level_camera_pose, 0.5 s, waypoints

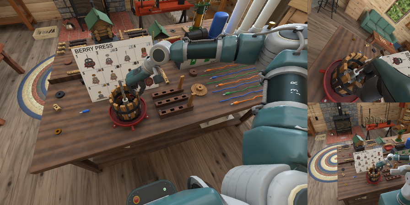R -78 453 372, -1 100 -1, -100 -1 -5, 2, tips 15 34 124, 16 57 125, 7 45 63, -10 43 56, -22 42 51. Base. Camera 631, 0 82 58, 100 0 0
R480613343499600499400499495002t500500500i500500500m500500500r500500500l500500500 B500500500

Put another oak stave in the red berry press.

R480616343499600500400499495007t500496500i499504500m500499500r500499500l501500500
